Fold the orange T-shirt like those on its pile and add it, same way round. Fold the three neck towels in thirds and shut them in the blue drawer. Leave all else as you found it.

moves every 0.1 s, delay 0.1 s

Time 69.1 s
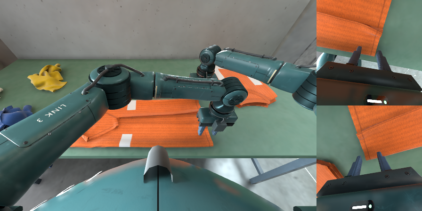C547 R548609361500600500400500501045e595546303 L548609312500600500600500500044e473546308 E500548

R500502500 L500502500
R499504499 L500504500
R498506498 L500506500
R497508498 L500507500
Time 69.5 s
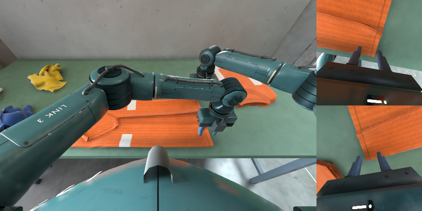C547 R547610361500600500400500501045e595547303 L548610312500600500600500500044e473547308 E500548

R496510498 L500510499
R496512497 L500511499500501500500
R496512497 L499511499
R497509498501499500500 L499509500e500501500
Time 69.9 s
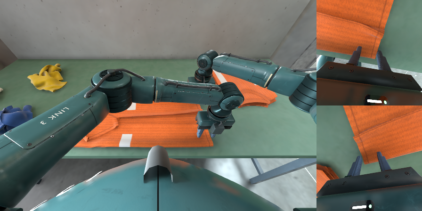C547 R546614360500600500400500501045e594548303 L548614312500600500600500499044e473549307 E500548

R498506499 L500506500
R499505499 L500504500
hold
R499501500500500500497
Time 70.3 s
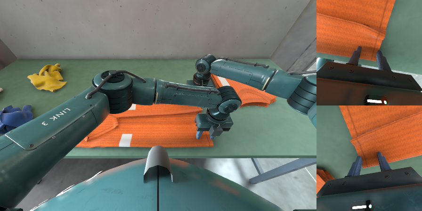C547 R545617359500600500400500500045e594550303 L547617312500600500600500499044e473549307 E500548

R499500500500500500509
R500500500
hold
hold
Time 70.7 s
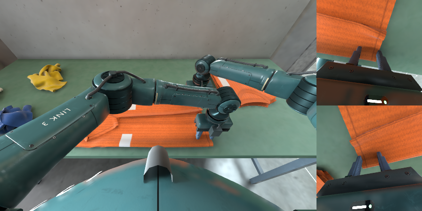C547 R545617359500600500400500500044e594550303 L547617312500600500600500499044e473549307 E500548

hold
L500501500
R500502500 L500502500
R500503500 L500503500
R500504500 L500503500
R500504500 L500503500500500500497
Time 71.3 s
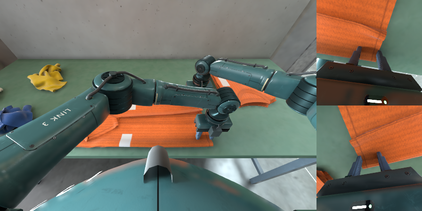C547 R545618359500600500400500501044e593550303 L547618312500600500600500499044e473550307 E500548

R500504500 L500503500500500500509
R500503500 L500503500
R500503500
R500504500500500500496 L500503500500500500496
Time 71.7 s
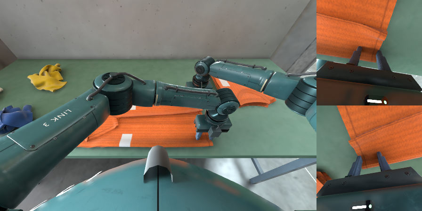C547 R545619359500600501400500500044e593551303 L547618312500600500600500499043e473550307 E500548

R499503500 L499503500
R498503500499500500492 L497503500500500500495
R498504500 L497503500
R498504500500500500496 L497503500500500501495
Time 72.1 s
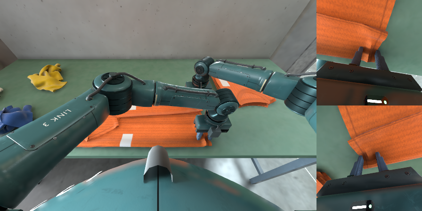C547 R544619359500600500400500500035e593551303 L547618312501600500600499499035e473550307 E500548

R497503499 L497503500
R497504499500500500495 L497503501499500500495
R497504500 L496503501
R498503500499500500495 L496503500500500500496
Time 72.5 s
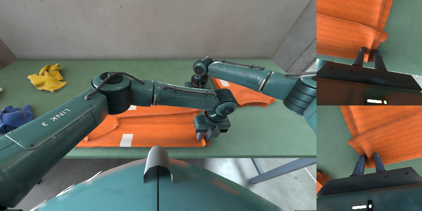C547 R543619359500600501400500501026e592551303 L546618312501600500600499499026e472550308 E500548

R498503500 L496503500
R498504500500500500495 L497503501500500501494
R497503500 L497503501
R497504500500500500494 L496503500500500501495
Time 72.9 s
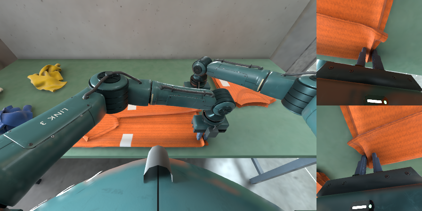C547 R542619359500600501400500501017e592551304 L545618312501600500600499499017e471550308 E500548

R497504500 L496503501
R497503500499500500493 L496503501500500500494
R496504500499500500493 L495503501500500500494
R496504500 L495503501
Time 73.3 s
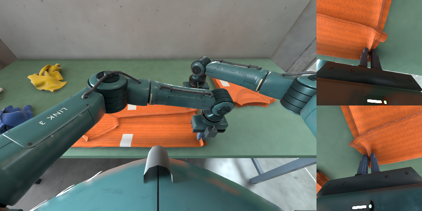C547 R541619359501600500400501501008e591551304 L544618312501600500600499498008e470550309 E500548

hold
L498503500
hold
L499503500499500501500
hold
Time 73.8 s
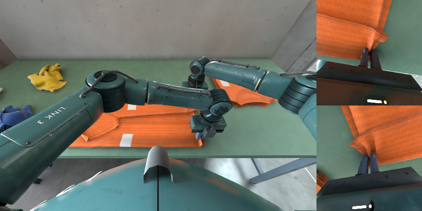C547 R540619359501600500400501501008e590551305 L543618312501600500600499498008e469550309 E500548

hold
hold
R499498500 L498498500500500500500
R499492499 L498492500
R498484500500501499500 L497485501500499499500
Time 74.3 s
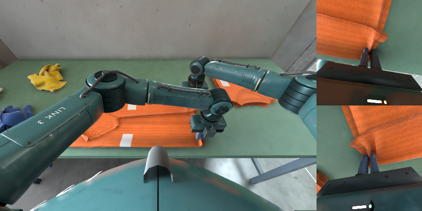C547 R540618359501600500400501501008e590551304 L543618312501600500600499498008e468550309 E500548

R497477500500501497500 L497478500500499498500
R494472500500500496500 L495472500500500496500
R492467500500500496500 L493467500500500495500
R490465500500500496500 L490466500500500496500e480483506
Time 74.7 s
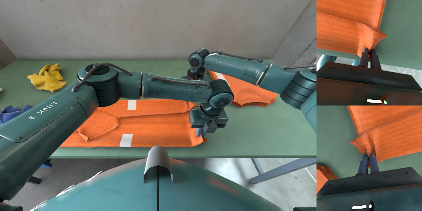C547 R539609359504600500400504501008e589547305 L541609312504600500600496499008e464546311 E500548

R489466500499500495500 L489466500500500496500e480482506
R487468500499500495500e483482508 L488468500500500495500e480485505
R486468500500500495500 L486468500499500495500e477487505
R485466500500500495500 L485467500500500495500
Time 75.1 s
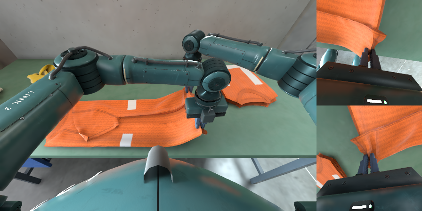C547 R534594359511599499401511501008e584539308 L536594312511599500599489499008e455539314 E500548

R483471498500500495500 L484471499500500496500
R484474499500500496500 L484475499500500496500
R486479499500500497500 L486479499500500497500
R490485499500500498500 L490485500500500498500
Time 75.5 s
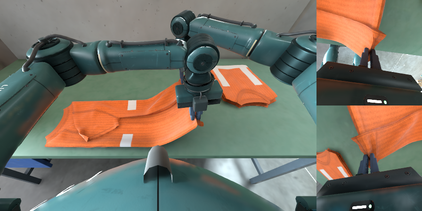C547 R527582359518598500402518501007e575532311 L530581312518598500598482499008e445534315 E500548

R493490500500500498500 L493490500
R496495500 L496495500499500499500
hold
hold
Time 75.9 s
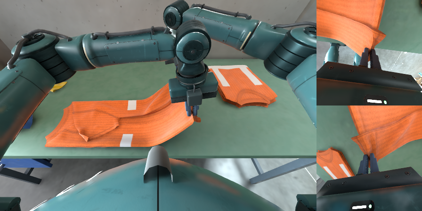C547 R524577359521598500402521501007e571529312 L526576312521598500598479499008e440533315 E500548

hold
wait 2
L501501499
hold
hold
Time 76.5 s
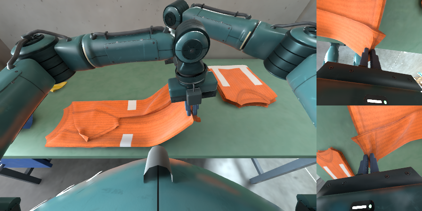C547 R524577359520598500402520501007e571529312 L526576312521598500598479499008e441533315 E500548

hold
hold
B500502500
B500505500
B500508500
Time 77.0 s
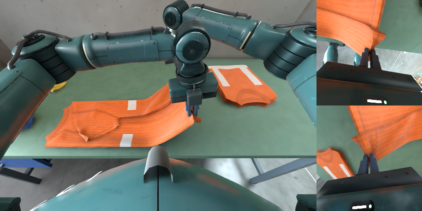C547 R524577359520598500402520501007e570529312 L526576312521598500598479499008e440533315 E500548

B500511500
B500514500
B500517500
B500519499
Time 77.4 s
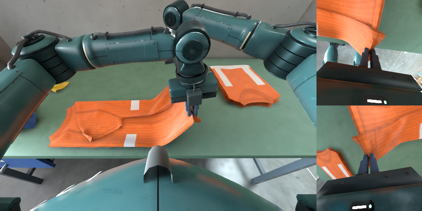C547 R524577359520598500402520501007e570529312 L526576312521598500598479499008e439533315 E500548

B500522499
B500524500
B500526500
B499528500
